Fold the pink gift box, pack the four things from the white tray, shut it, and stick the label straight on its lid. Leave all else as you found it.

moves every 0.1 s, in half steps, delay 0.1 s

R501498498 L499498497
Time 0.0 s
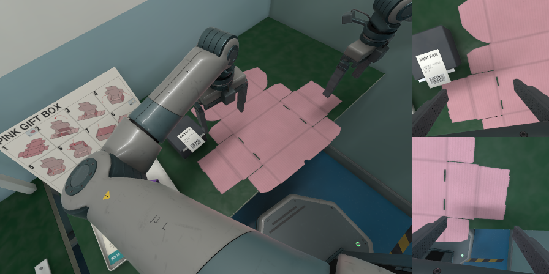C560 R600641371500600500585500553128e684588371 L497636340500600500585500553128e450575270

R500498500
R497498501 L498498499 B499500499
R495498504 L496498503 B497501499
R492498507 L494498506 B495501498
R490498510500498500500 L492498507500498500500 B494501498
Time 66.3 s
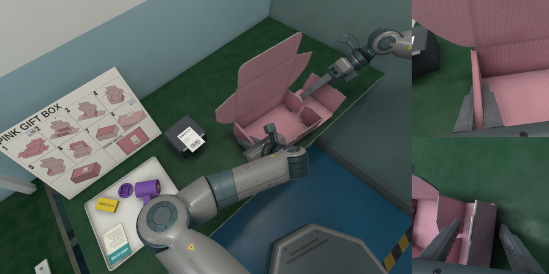C560 R579664379438578490568559544090e694610341 L512668338459566563584500555009e466606258

R440402461483500527500
R450412466483500527500
R457432470484500525500
R459448471485500524500
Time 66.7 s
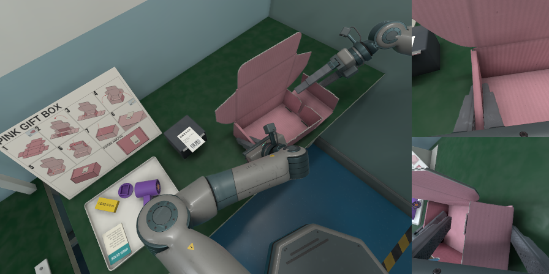C560 R569648373427566483557573537112e692611342 L512668338459566562583500555009e466606258

R461460472486500522500
R462470473487500520500
R468486478490500515500
R478500486
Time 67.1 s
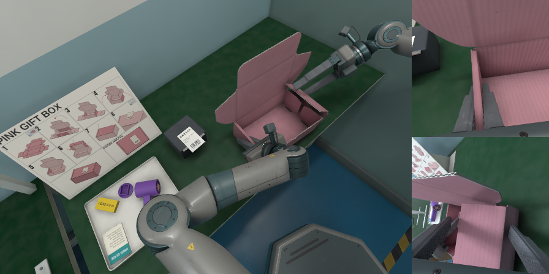C560 R564643369420556479549581532112e691615341 L512668338459566562583500555009e466606258

R495518497
R511528506499500502460e502512496
R514528508500500500460
R511518506500500500460
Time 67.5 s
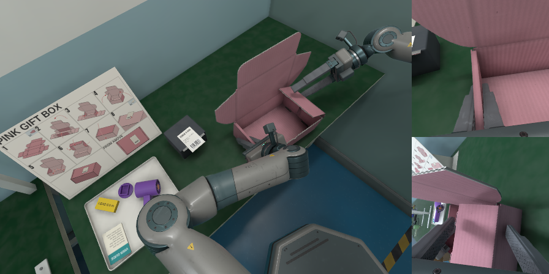C560 R564647369419555478547582531072e691616341 L512668338459567562583500555009e466606258

hold
hold
R501500498
hold
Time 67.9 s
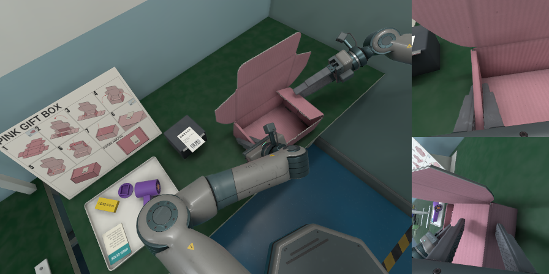C560 R564648370419555478547582531060e692617341 L512668338459567562583500555009e467606258

hold
hold
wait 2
R491500500512504491500
R487502500524510481500
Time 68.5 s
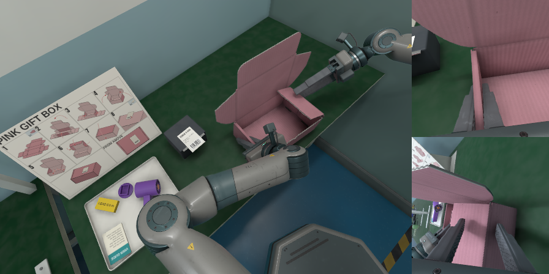C560 R565648370420556479548582532060e692616341 L512668338459567562583500555009e466606258

R481504497534514475500
R483506498538516473500
R484508496539516471500
R485506499540514472500
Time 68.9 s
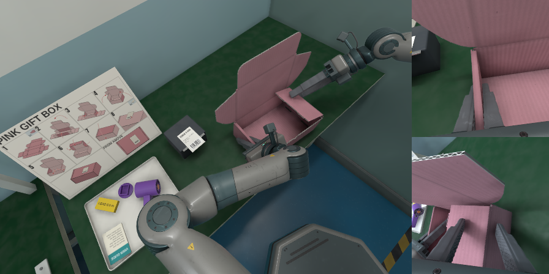C560 R562649370428570498563566542060e690607343 L512668338459566562583500555009e467606258

R486508497540512472500
R487508500542512473500
R489512499541510474500
R488516501543510475500
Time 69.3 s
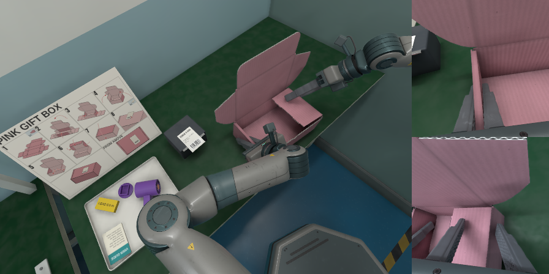C560 R560651369439578517573547549060e686602345 L512668338459567562583500556009e467606258

R490524501543508475500
R490530501544506474500
R495538504544506474500
R502546508543504475486
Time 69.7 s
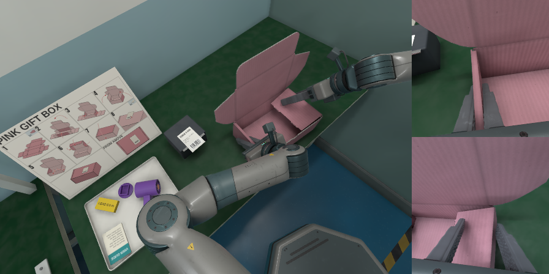C560 R559654370452578539581523554060e678600347 L512668338459567561583500556009e467606258

R513548514544504483500
R520546518539502491490
R521540520532502499462
R520534518522500505500
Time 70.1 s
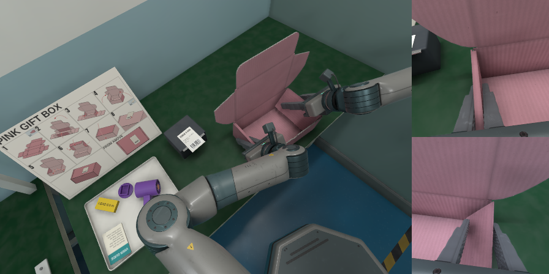C560 R561661372460571558583502555031e671604348 L512668338459567561583500556009e467606258

R510530507513498505500
R503530504
R501530503
R502530501
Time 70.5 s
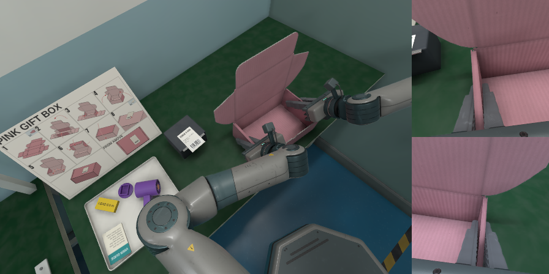C560 R563663374457563564583499556010e674609346 L512668338458567561583500556009e467606258

R502540501496502498497
R500554500
R500564500
R501574498
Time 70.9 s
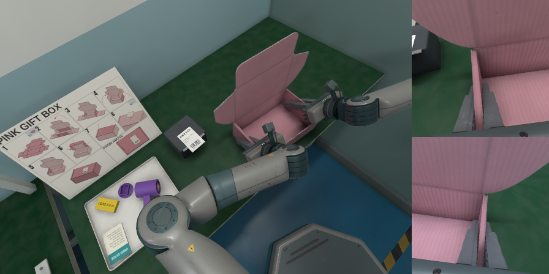C560 R563666374457563565583500556009e674611346 L512668338459567561583500556009e467606258

R501566498
R503560499
R503538499
R501512503
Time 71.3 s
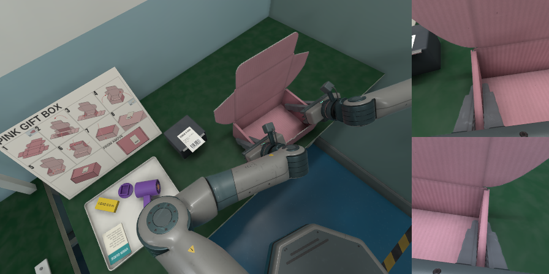C560 R563668374459567562583500556010e673610346 L512668338459567561583500556009e467606258

R498506504
R498504504
hold
hold
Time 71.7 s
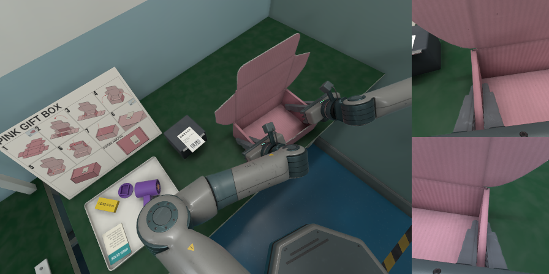C560 R563668374459567562583500556009e673610346 L512668338458567561583500556009e467606258

hold
R498506504505500503521 L501502503507502504521
R498506504
hold
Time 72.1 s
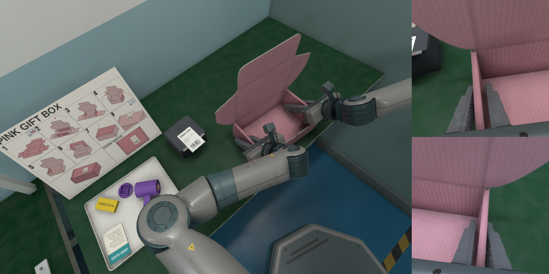C560 R563668374458566562583500556030e674610346 L512668339458566562583500556030e467606258

hold
R504498497500502500500 L503498495502500501500
R509482487495502497500 L509480484496500498500
R517458473488500493500e503452506 L517456473489500492500
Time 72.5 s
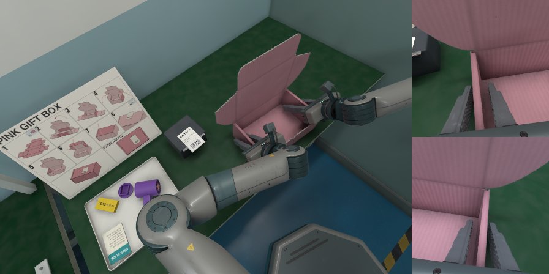C560 R563668374459567561583500556030e674610346 L512668338459567562583500555030e466606258

R526430457482500488500e502430508 L525428459482498488500
R533414447472498485500e510410507 L529414450476498480500
R539410444464498483500e512408504 L532408445471500473500
R543408446456498481500 L532410440468502467500
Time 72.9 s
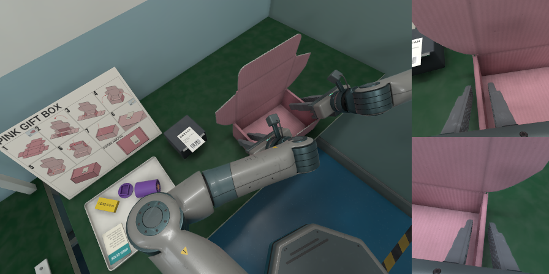C560 R567658368463575554583501556030e675601347 L516657333464575555583499556030e465599257

R545406442453498482500 L532408436465502463500
R539416448455506487505 L517414439470502468500e474438461
R529440459460522494500 L489428449
R528458481463542501500 L446450448488500489500
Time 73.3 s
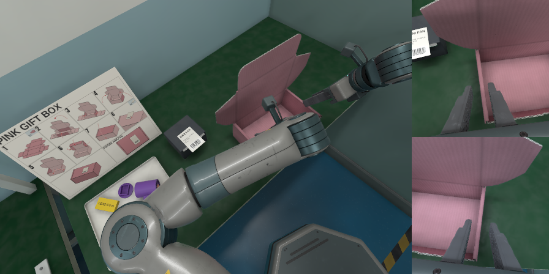C560 R574643359471590533585508553035e678585347 L519642322480589540583493556030e460586251

R537462507466562504500 L402474438491500495500
R556458530466576504500 L371490423491500495500
R574452549465584502500 L354498412489502494500e429510341
R582446563465586502500 L353502407487502495500e438508337
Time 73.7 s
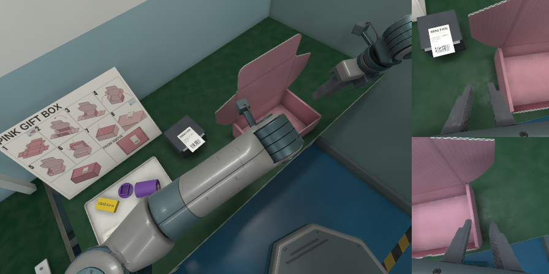C560 R580638361479595525596516521035e679583347 L504639313483592536583493556030e453585238

R580442571465586502500 L351504406485502494500e453506343
R567440573468588501500 L353508407483502493500e466508352
R548436576471588495500 L351508406481502492500e476508360
R525432575474590493500 L351508406481502492500
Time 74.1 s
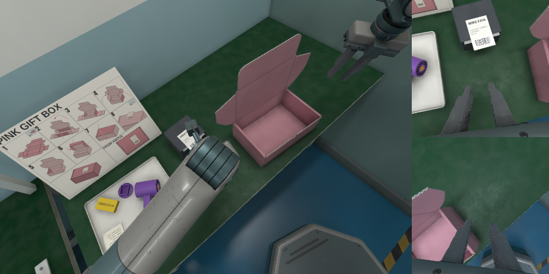C560 R593627374489599512592515464035e682577345 L477640296488595527584495555030e443587205

R507426576476590489500 L351506406481502492500
R496430571481582490500 L351506406481502492524
R492442557484568491500 L353506407483504493500
R494458540490548493500 L353506407482504495500
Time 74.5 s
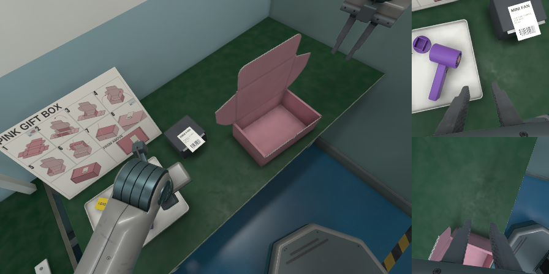C560 R593616386498600502566503425035e668570346 L453641281493598518584496554054e442589186

R498476521496528495500 L354506405482504495500e505500441
L354504405481502494500
R503496504500504500500 L353504407481502494500
L361520411482502495500
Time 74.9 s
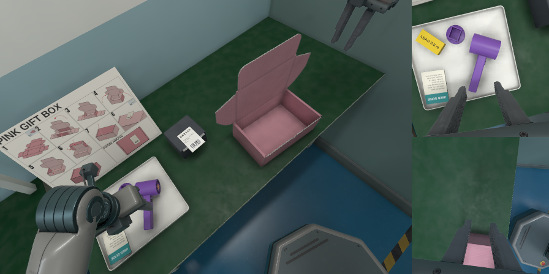C560 R593613389500600500556500417035e663568346 L429642266498600508585498553054e443589177

R503500499 L376550422484502496500
L407574441488502498500
L445586463
L477574483
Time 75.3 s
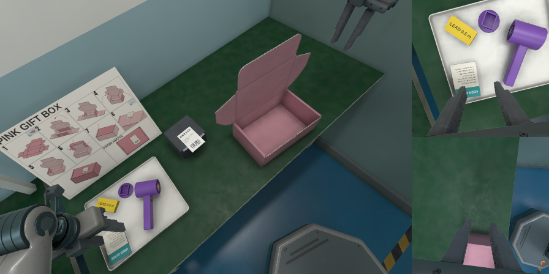C560 R592613389500600500556500417035e663568346 L411652255501600501586499552054e443591176

L494546494
hold
hold
hold
